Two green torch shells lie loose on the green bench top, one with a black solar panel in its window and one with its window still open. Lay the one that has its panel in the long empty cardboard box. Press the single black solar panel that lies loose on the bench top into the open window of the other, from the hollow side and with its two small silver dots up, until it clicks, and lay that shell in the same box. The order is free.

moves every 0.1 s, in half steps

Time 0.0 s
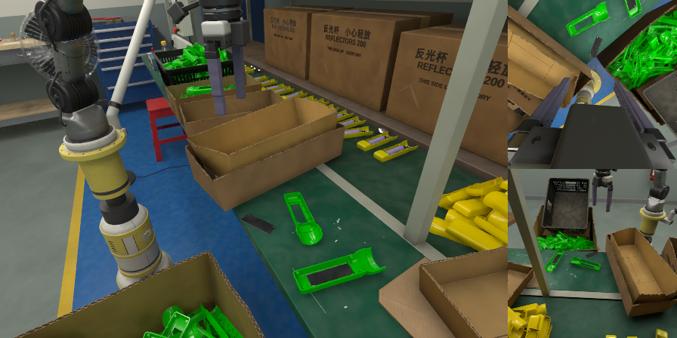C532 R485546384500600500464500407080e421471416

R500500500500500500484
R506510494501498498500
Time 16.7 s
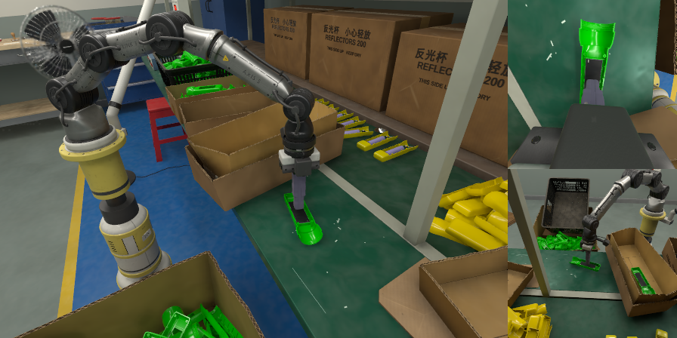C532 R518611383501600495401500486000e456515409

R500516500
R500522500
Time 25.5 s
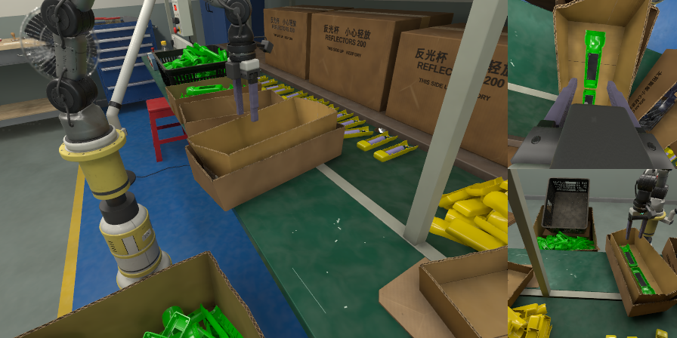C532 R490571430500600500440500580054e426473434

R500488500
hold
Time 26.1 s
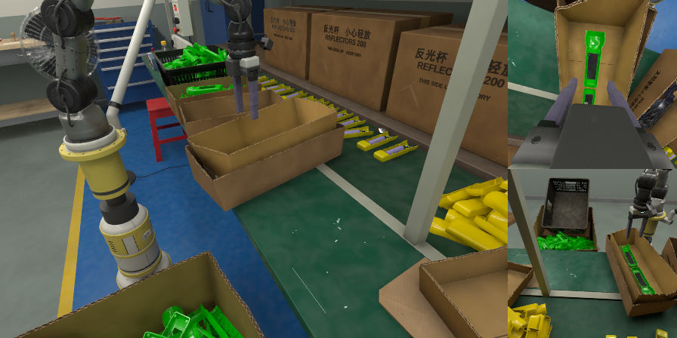C532 R490570430500600500440500580054e426473434

hold
hold
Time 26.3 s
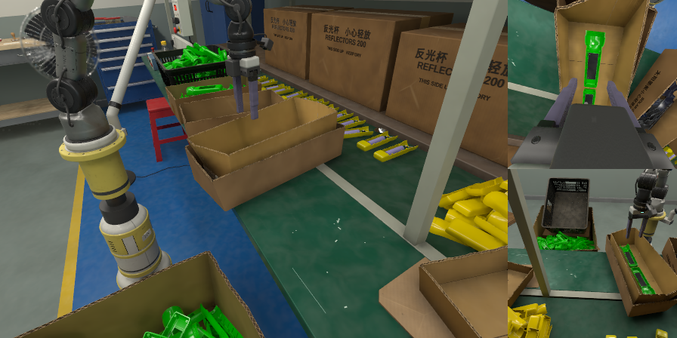C532 R490570430500600500440500580054e426473434

done
